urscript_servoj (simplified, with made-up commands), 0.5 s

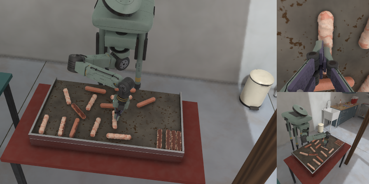R joints 47 110 -78 109 107 -102 56, 667 45 44, 3 -17 -98, 14 -97 18, 0. Torso joints 570. Base. Camera 1789 153 1284, -74 0 -68, -8 99 9
servoj([0.8234, 1.9163, -1.3652, 1.9070, 1.8661, -1.7868, 0.9727])
rq_move(255)
set_torso([0.570])
set_base([0.000, 0.000, 0.0000])

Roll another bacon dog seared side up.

servoj([0.8545, 1.9249, -1.3591, 1.8980, 1.8738, -1.7869, 0.9360])
set_base([0.000, 0.000, -0.0003])
